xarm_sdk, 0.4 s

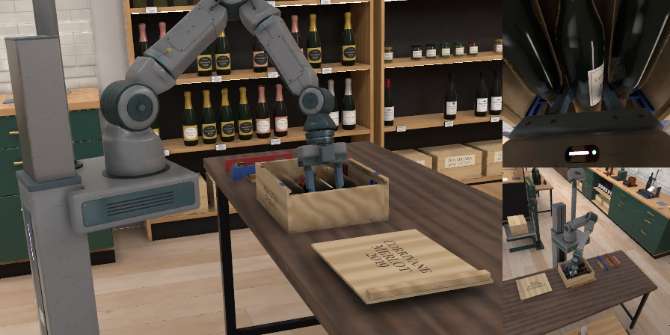R 424 -284 873, -9 -26 -96, 96 -27 -2, 59. Base. Camera -412 -1408 1306, 48 84 -25, 86 -50 -5
arm.set_servo_cartesian([424.5, -283.8, 873.4, -178.8, 16.2, 74.4])
arm.set_gripper_position(453)
base.move(0.0, 0.0, 0.0)

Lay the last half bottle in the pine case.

arm.set_servo_cartesian([424.6, -283.8, 889.3, -178.9, 16.2, 74.4])
arm.set_gripper_position(484)
